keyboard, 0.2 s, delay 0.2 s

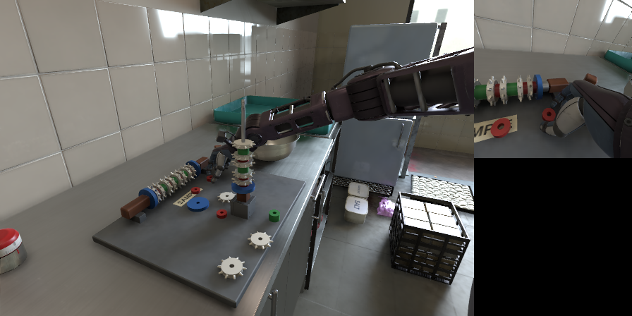R -77 345 667, -42 89 -18, -39 0 92, 18, tips 13 18 104, 13 60 105, 5 37 62, -8 34 56, -18 32 50. Base. Camera 372, 0 40 92, 100 1 0

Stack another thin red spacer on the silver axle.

> x18 thumb -1 3 0 index 0 -2 0
